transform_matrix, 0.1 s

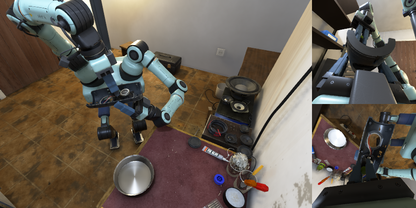R 361 11 307, -2 21 -98, -98 -18 -2, 15. L 338 29 243, -13 -72 68, -97 25 8, 88. Camera 823 35 624, -71 20 -67, 27 96 -1
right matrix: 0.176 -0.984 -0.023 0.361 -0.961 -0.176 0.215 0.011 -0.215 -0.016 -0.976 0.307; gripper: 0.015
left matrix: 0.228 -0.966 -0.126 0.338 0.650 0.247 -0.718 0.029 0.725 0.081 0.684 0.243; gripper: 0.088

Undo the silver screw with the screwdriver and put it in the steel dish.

right matrix: -0.466 -0.884 -0.024 0.361 -0.866 0.451 0.215 0.010 -0.180 0.121 -0.976 0.306; gripper: 0.000
left matrix: 0.228 -0.966 -0.126 0.338 0.651 0.247 -0.718 0.028 0.724 0.081 0.685 0.243; gripper: 0.078
